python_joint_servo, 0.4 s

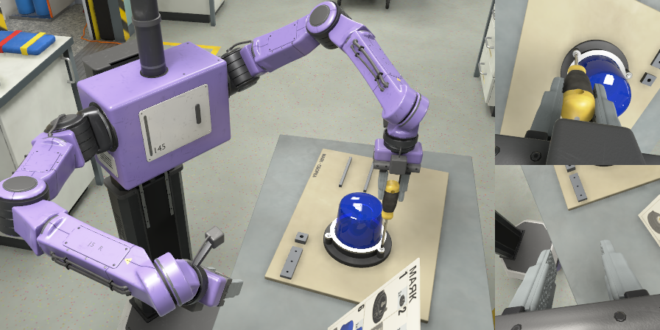R joints 107 45 72 68 114 108 -124, 561 -200 1081, -24 67 -71, 94 34 0, 50. L joints 132 27 39 72 -17 -89 -1, 607 235 1077, 5 -7 -100, -77 -64 0, 32. Torso joints 753. Base. Camera 1110 -573 1864, -62 50 -61, 64 76 -3
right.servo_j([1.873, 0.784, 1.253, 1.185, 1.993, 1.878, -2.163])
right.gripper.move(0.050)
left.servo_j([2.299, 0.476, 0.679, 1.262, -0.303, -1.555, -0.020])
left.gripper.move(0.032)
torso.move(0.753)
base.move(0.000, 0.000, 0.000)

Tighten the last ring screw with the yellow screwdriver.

right.servo_j([1.874, 0.783, 1.253, 1.183, 1.992, 1.881, -2.164])
left.servo_j([2.122, 0.527, 0.942, 1.134, -0.357, -1.815, -0.969])
left.gripper.move(0.000)
torso.move(0.752)
